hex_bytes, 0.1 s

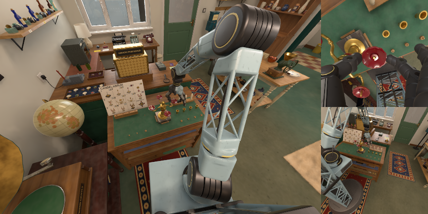R 124 683 672, 0 100 0, 98 0 -21, 52, tips 0 -39 176, 30 94 176, 0 36 178, -30 95 176. Base. Head -8 49. Camera 909, 0 75 66, 100 0 0

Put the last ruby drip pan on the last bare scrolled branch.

7FC801817800800800C24800800800800800800800800800800800800800800800800800
